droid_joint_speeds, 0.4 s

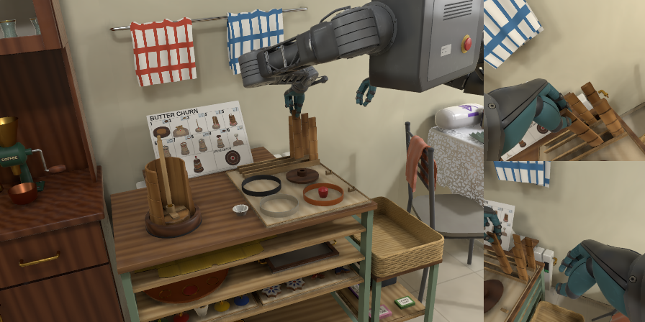R joints -31 31 14 137 29 -63 47, 396 -307 271, 16 39 -91, 92 -39 0, 24, tips 15 28 124, 24 66 125, 6 66 126, -10 41 66. L joints 72 14 -97 87 32 -59 72, 560 -87 250, 8 -3 -100, -93 35 -8, 3, tips 15 -38 124, 24 -55 126, 7 -56 125, -10 -41 59. Torso joints 569. Base. Camera -602 1123 749, 73 -57 -38, -64 -76 -8

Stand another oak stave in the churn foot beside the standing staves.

[0.00, 0.00, 0.01, 0.00, 0.01, -0.01, 0.00, 0.75, 0.000, 0.000, 0.000, 0.000, 0.000, 0.000, 0.000, 0.000, 0.000, 0.000, 0.000, 0.000, 0.08, 0.76, -0.10, 0.62, -0.01, 0.21, -0.11, 1.00, 0.000, 0.000, 0.000, 0.000, 0.000, 0.000, 0.000, 0.000, 0.000, 0.000, -0.005, -0.008, -0.002, 0.000, 0.000, 0.000]
